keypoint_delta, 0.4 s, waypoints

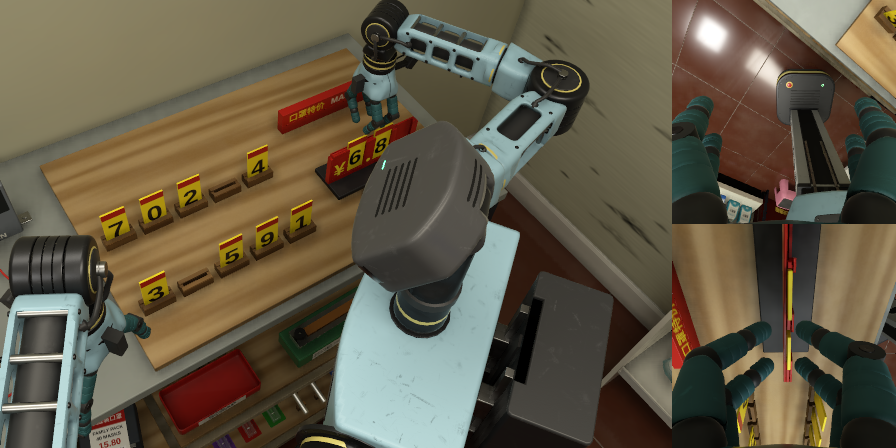R 151 955 963, 0 100 -2, 58 -2 -82, 19, tips 18 -18 131, 19 17 131, -19 18 131, -19 -17 131. L -209 782 344, 0 100 0, 35 0 94, 112, tips 19 66 131, 19 -66 131, -19 -66 131, -19 66 131. Base. Camera 1115, 7 80 59, 100 -9 0

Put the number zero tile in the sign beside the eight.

R350498434497499505502500498t500500500i500501500m500501500r500499500 L500500500 B500500500
